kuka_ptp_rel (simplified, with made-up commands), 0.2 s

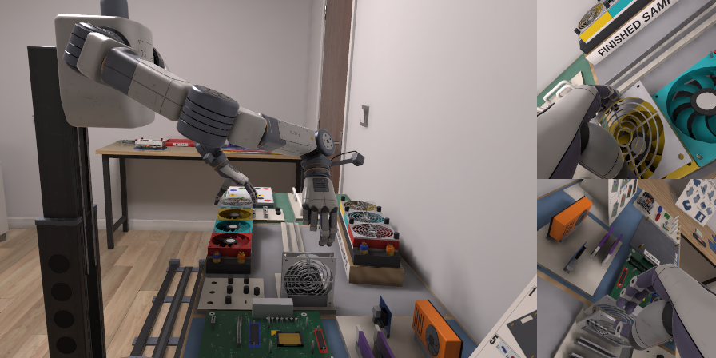R joints 66 34 -85 75 46 -102 134, 594 -304 967, 0 0 -100, -1 -100 0, 15, tips 15 32 124, 24 62 125, 7 62 126, -10 40 66, -21 39 59. L joints 32 55 -83 126 2 -68 83, 377 170 900, -1 -2 -100, -100 6 1, 96, tips 15 20 119, 21 -112 120, 4 -106 125, -12 -109 120, -28 -104 103. Torso joints 860. Base. Camera 419 -1158 1299, 5 97 -22, 100 -4 3

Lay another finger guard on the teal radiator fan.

R: PTP_REL {A1 0.03, A2 0.03, A3 0.01, A4 0.11, A5 0.01, A6 -0.07, A7 0.04}
R: GRIP(14.8)
L: PTP_REL {A1 -0.96, A2 -0.71, A3 -0.32, A4 -0.57, A5 -1.96, A6 -1.90, A7 1.69}
